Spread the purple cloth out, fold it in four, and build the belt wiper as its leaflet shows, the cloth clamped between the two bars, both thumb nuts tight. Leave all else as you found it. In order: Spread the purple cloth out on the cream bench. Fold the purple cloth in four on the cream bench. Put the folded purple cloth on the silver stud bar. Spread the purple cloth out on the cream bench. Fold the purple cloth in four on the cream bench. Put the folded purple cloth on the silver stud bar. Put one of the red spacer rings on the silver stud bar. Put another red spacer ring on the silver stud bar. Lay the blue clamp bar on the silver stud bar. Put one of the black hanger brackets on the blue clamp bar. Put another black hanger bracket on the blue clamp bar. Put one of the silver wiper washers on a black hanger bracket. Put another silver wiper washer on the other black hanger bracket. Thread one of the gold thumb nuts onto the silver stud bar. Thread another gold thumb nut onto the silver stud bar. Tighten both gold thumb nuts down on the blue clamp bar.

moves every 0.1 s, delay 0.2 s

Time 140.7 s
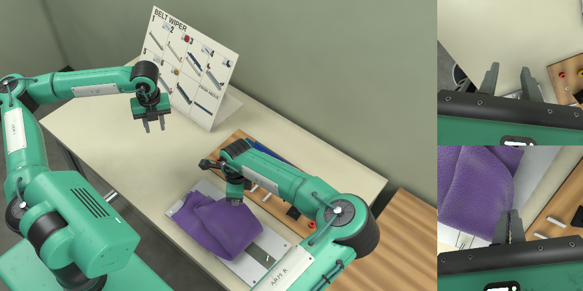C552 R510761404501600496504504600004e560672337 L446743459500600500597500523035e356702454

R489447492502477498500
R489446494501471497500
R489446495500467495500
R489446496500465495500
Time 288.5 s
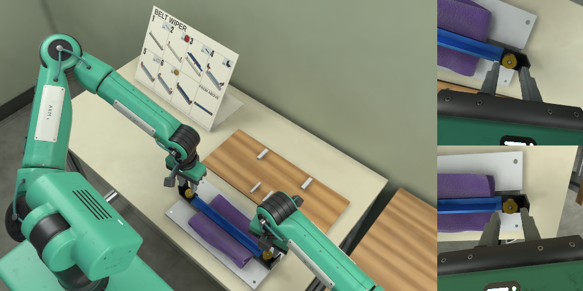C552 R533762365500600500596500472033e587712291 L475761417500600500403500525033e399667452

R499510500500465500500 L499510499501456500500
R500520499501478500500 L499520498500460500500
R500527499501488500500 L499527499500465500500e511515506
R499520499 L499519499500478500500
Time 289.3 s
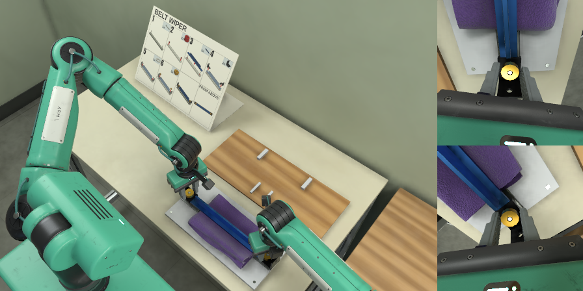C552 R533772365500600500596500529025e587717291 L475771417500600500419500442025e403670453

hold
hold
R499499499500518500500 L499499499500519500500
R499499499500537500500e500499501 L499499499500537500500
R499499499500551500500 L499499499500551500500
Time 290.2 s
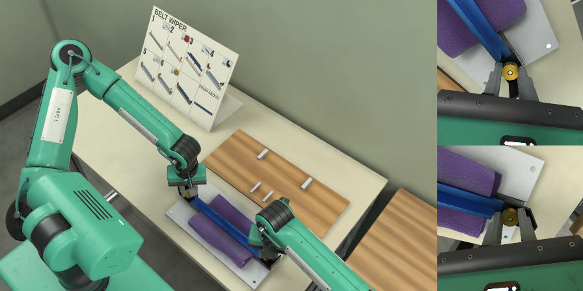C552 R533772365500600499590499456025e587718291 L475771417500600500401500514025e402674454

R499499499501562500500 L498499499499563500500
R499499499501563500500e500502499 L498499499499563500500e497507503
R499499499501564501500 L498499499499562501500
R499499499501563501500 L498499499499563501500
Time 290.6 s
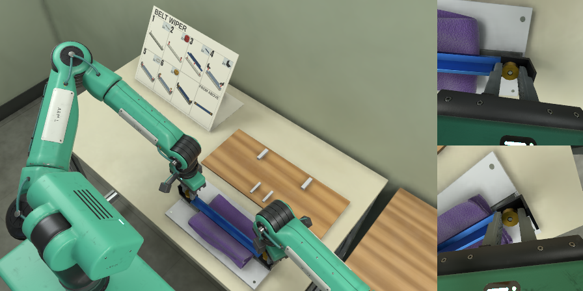C552 R533772365500600499512499401025e586720291 L475771417500600501458499591025e401677456

R499499499500562500500 L498499499499563501500e497507503
R499499499500562500500 L498499499499562501500
R499498499500562500500e500502500 L498499499499561501500e499505502
R499498500500562500500 L499499499499562501500
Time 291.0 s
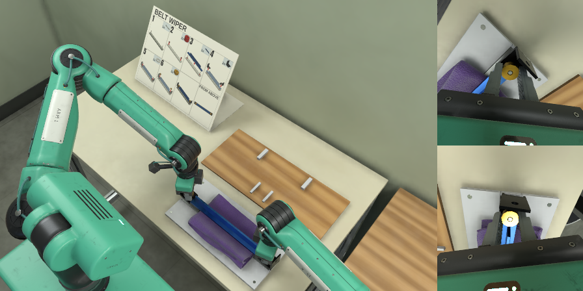C552 R533772365500600499439499421025e586722291 L475771417500600501534499594025e400679456

R499498500500561500500 L499499499499562501500e500506502
R499499500500562500500 L499499499499562501500
R499499499500562500500e500503500 L499499499500561501500e500504502
R499499500500563501500 L498499499500562501500
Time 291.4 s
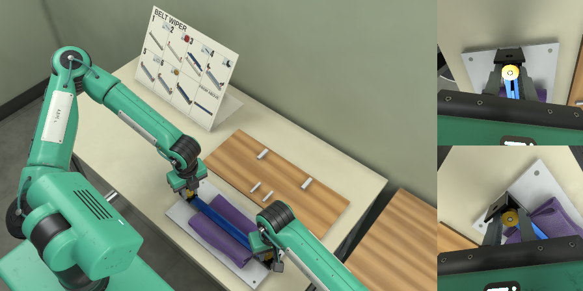C552 R533772365500600500400500497025e586723291 L475771417500600500594500533025e399682457

R499499499502564501500 L498499499500562501500e500504501
R499499499502563500500 L498499499499563501500
R499499499501563500500 L498499499498564501500e499504501
R499499499501564500500 L499499499498563501500
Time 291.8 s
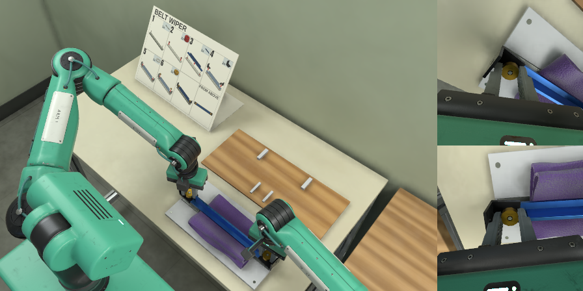C552 R533772365500600499434501575025e586725291 L475771417500600501587501450025e399683458

R499499499501563500500e500503498 L499499499499561500500
R498499500501557500500 L499499499498557500500
R498499500501546500500 L499499499498547500500
R498498500501527500500 L499499498498529500500e499502501
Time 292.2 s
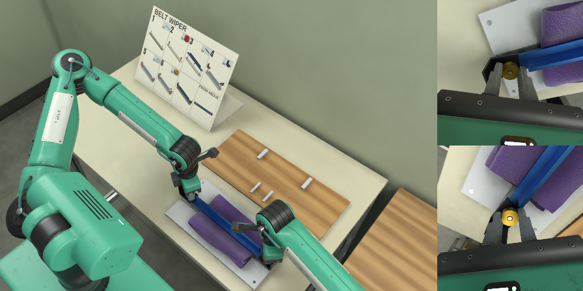C552 R533772365500600499515501599025e586726291 L474771417500600502518502402025e399685458

R498498500501510500510 L499499498499511500510
R498498500501502500508 L499499498499502500508
hold
L500499500500499500500
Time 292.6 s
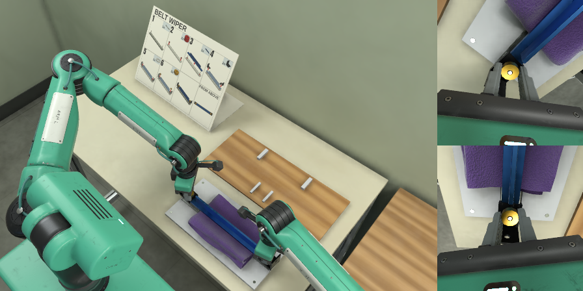C552 R533772365500600500547500588034e585727291 L474771417500600500483500402034e398685458

R500498499500497500500 L500497500
R500485499500484500500 L500485500500497500500
R500473499500470500500 L499473500500492500500
R499474499500462500500 L499474499500483500500
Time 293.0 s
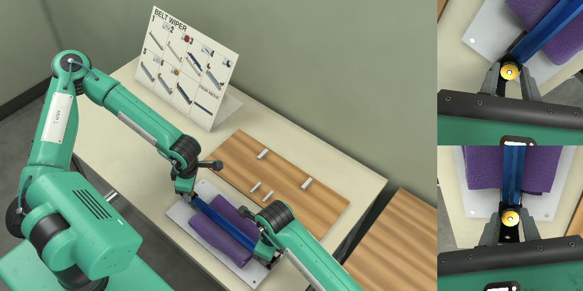C552 R533770365500600500539500592033e586726291 L475769417500600500484500401033e398684458

R499483499500459500500 L499483499500473500500e497489497
R500492500501452500500 L500493499500459500500e501490497
R500497500501445499500 L500497500501448500500e502491497
R499500499500442499500 L499499499501442500500
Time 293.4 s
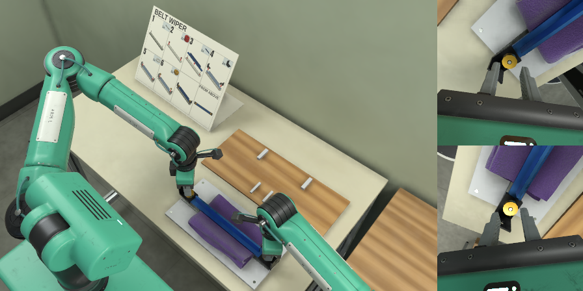C552 R533763365500600500490500600033e586722292 L474762417500600499513499401033e396679457

R499499499500441499500 L499499499500441500500e502493498
R499499499500441500500 L499499500500441500500
R500499499501441500500 L499499500501441500500e503492497
R500500499501441500500 L499500499501441500500
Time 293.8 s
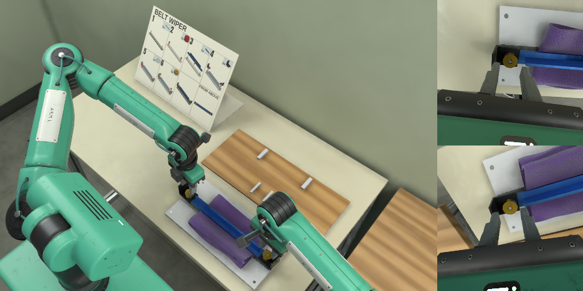C552 R533762365500600500420500560033e586721292 L474762417500600499582500442033e397676456

R500499500501441499500e500496500 L500499499500441499500e503492496
R499499500500441499500 L500499499500441499500
R498499499500441500500 L499499500501441500500e504489496
R499499499500441500500 L499500499501441500500
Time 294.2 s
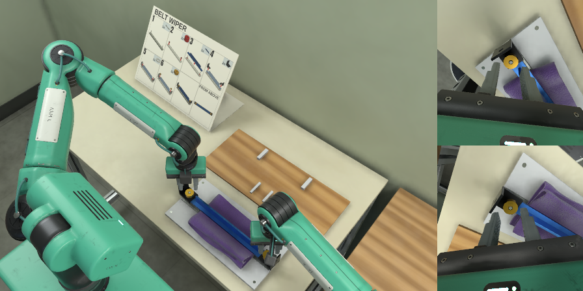C552 R533762365500600500405500469033e586720292 L475762417500600500594500533033e397673454

R500499499501441500500 L499499499501441500500e503490496
R499499499501441500500 L499499499500441499500e503489495
R499499499500441500500 L499499500500441499500
R499499500500441499500 L499499499501441500500e501500500
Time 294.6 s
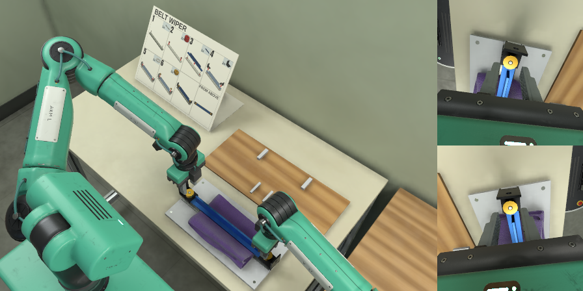C552 R533762365499600500460500408033e586720291 L474762417500600500537500593033e399668452

R499500500500441499500 L499499499501441500500
R499500500501441500500 L499499500500441500500
R499499499501440500500 L499499500500441500500e502498499
R499499498500441499500 L499500499501441500500e501506503
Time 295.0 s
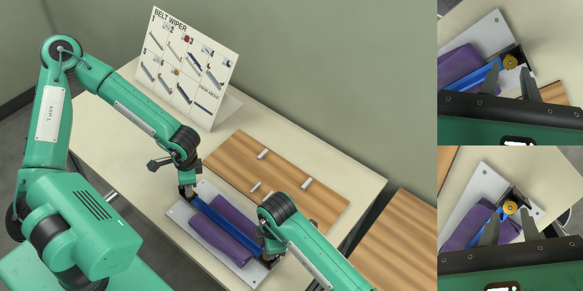C552 R533763365500600500543500410033e586720292 L474761417500600500455500589033e399667452

R500499499500441499500 L500499499501441500500
R500499500500441500500 L499500500501441499500
R499500500500442500500 L500500500501442499500e501502501
R499504499500452499500 L499504498500448500500
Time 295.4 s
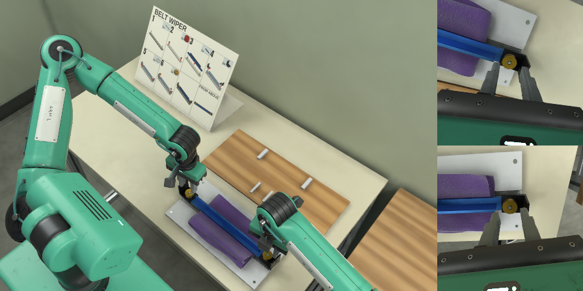C552 R533763365500600500593500462033e586720291 L474762417500600500407500536033e399667452

R499510499501466499500 L499510499500456500500
R499520499500479500500 L499520499500461500500
R499527499500488500500e499510498 L499526499500465500500
R499520500 L499519499500477500500
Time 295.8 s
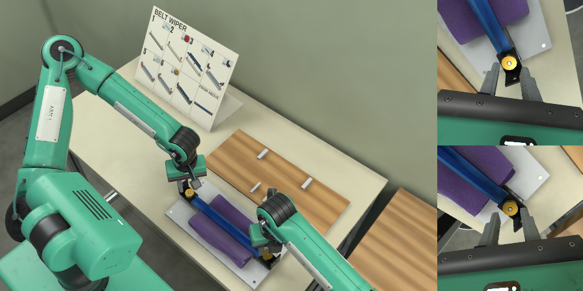C552 R533766365500600500597500523033e586722291 L474765417500600500406500466033e401669452

R500507499500499500467 L499507499500491500467
R499499499 L499500499
hold
hold
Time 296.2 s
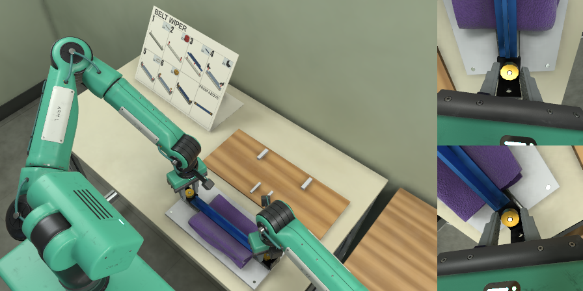C552 R533772365500600499596501530025e586723291 L475771417500600499419500442026e403670453

hold
hold
R499499499500516500500 L499499499500517500500
R499499499500533500500 L499499499500535500500
R499499499500547500500 L499499499500549500500e494522509
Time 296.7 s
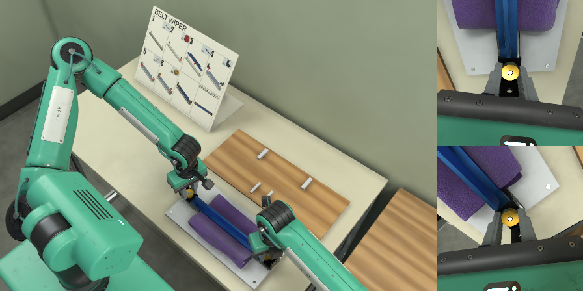C552 R533772365500600500597501522025e586723291 L475771417500600500414500449025e403671453

R499499499500553500500 L499499499500555500500
R499499500500556500500 L498500499499559500500
R499499500502558501500 L499500499499560501500
R499499499502559500500 L498500499499562501500e498507503
